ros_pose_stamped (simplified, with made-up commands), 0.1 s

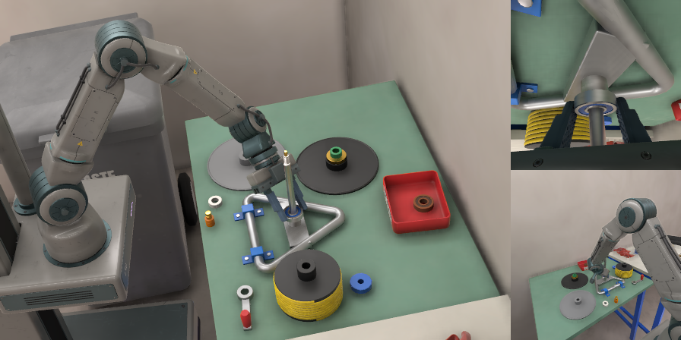R 578 -22 57, 36 -58 -73, 86 52 1, 45. Camera 591 -1305 1379, -5 73 -68, 99 -5 -12
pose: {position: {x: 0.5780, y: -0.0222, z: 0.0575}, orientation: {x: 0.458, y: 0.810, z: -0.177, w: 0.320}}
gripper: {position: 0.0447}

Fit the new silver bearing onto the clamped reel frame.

pose: {position: {x: 0.5773, y: -0.0217, z: 0.0416}, orientation: {x: 0.458, y: 0.814, z: -0.175, w: 0.312}}
gripper: {position: 0.0347}
